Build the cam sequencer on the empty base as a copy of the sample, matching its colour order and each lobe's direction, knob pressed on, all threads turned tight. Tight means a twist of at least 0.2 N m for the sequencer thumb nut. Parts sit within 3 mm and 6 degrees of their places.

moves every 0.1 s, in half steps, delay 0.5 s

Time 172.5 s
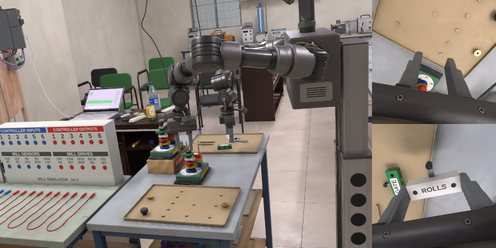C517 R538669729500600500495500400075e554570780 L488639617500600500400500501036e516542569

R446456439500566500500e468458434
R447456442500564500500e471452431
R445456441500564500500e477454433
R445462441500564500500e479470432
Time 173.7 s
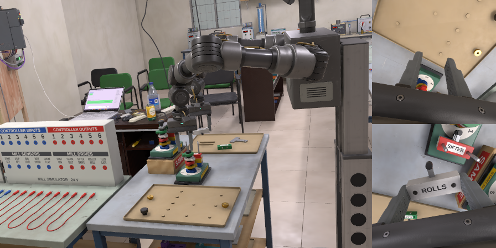C517 R502645691500600500400500492075e536553737 L488639617500600500400500501036e516542569

R491508492500512500500
R497504497
hold
hold
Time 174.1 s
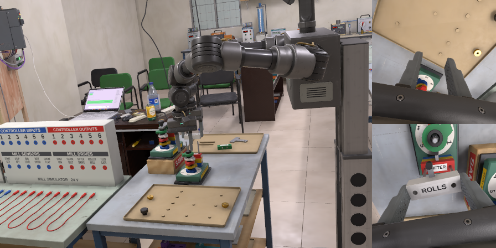C517 R494648682500600500403500525075e534558724 L488639616500600500400500501036e516543569

hold
R502500510
R503502519
R504502521500502500500
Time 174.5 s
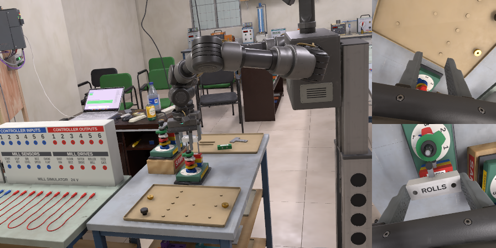C517 R493650681500600500405500530075e534560721 L488639617500600500400500501036e517543569

R505502518
R504500511
R500500504
R499504502
R500510500
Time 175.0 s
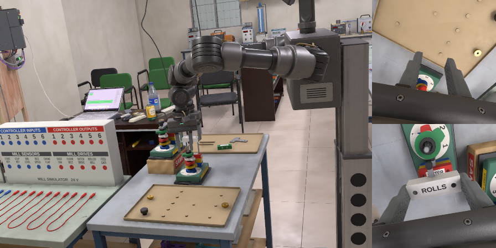C517 R493650683500600500405500530075e534560724 L488639616500600500400500501036e517543569

R502516501
R502520501
R500534500
R500546500
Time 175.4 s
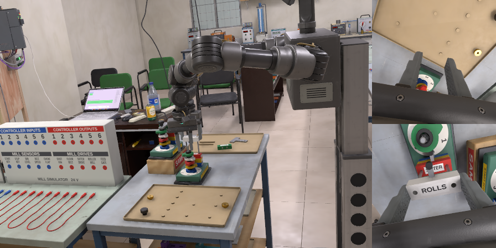C517 R493650685500600500405500531075e534560726 L488639617500600500400500501036e517543569

R500550500
R500546500
R500534500
R500518500
